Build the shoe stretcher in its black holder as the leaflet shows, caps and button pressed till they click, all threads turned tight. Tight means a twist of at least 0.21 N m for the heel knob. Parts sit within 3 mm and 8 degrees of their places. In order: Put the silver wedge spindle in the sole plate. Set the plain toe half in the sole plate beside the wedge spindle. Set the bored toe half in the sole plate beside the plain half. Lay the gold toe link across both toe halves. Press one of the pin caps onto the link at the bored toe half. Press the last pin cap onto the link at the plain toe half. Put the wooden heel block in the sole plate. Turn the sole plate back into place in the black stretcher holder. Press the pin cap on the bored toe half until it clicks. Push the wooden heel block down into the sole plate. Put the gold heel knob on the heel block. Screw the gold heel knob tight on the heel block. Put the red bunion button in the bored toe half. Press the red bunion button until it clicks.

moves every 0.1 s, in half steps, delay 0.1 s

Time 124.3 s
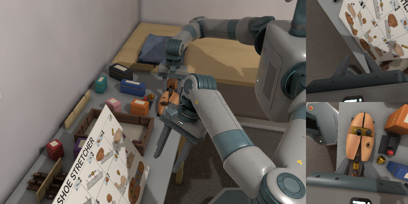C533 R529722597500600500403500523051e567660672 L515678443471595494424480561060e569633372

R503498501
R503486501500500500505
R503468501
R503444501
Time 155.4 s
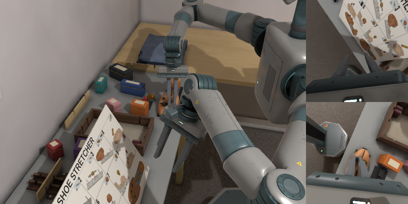C533 R527712571501596471400500497012e556636670 L515678443470595494424480561060e568634372

hold
hold
hold
hold
R500502500
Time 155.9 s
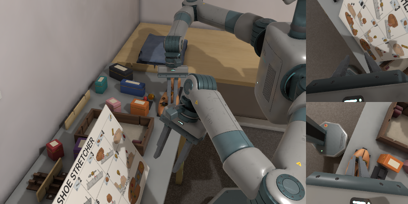C533 R528712571501596471400500497012e556636670 L515678443471595494424480561060e568634372

R500506500
R500510500
R500514500
R500516500
R500518500
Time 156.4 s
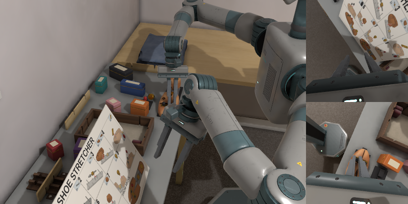C533 R527712571501596470400500497012e556636670 L515678443470595494424480561060e568634372

hold
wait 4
R500506500
R500498500
R502496499
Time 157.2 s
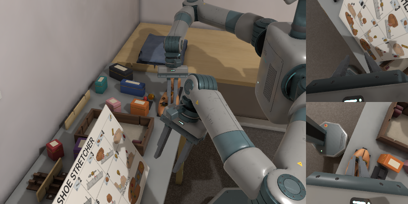C533 R528713571501596471400500497012e556636670 L515679443471595494424480561060e568634372

hold
R502496499
hold
hold
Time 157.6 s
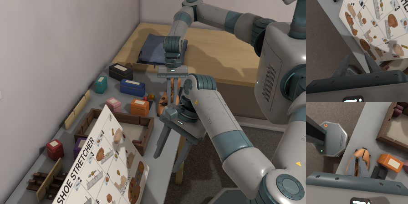C533 R527713571501596471400500497012e556636670 L515678443471595494424480561060e568634372

hold
R502498499500500500510
R502498499500500500507
hold
hold
